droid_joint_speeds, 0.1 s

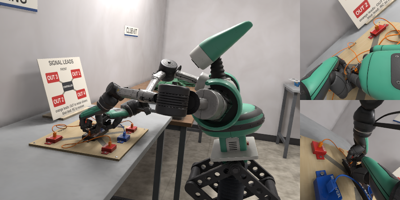R joints 120 6 -114 100 -150 39 -86, 515 211 20, 30 30 -91, 65 63 42, 0, tips 26 83 88, 23 117 119, 6 43 74, -10 40 66, -21 39 59. L joints 132 70 -119 117 67 -58 54, 559 265 31, 3 1 -100, -100 1 -3, 0, tips 17 -37 107, 18 -55 109, 7 -44 64, -10 -42 57, -22 -41 52. Torso joints 158. Base. Camera 39 1367 419, 24 -95 -19, -96 -26 8

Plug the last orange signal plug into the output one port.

[0.06, 0.03, 0.01, 0.02, 0.07, -0.02, -0.03, 1.00, 0.000, 0.000, 0.000, 0.000, 0.000, 0.000, 0.000, 0.000, 0.000, 0.000, 0.000, 0.000, 0.000, 0.000, 0.000, 0.00, 0.00, 0.00, 0.00, 0.00, 0.00, 0.00, 0.90, -0.004, 0.060, 0.017, -0.009, -0.057, 0.015, 0.000, 0.000, 0.000, 0.000, 0.013, 0.022, 0.000, 0.000, 0.000, 0.000, 0.000, 0.000, 0.00]
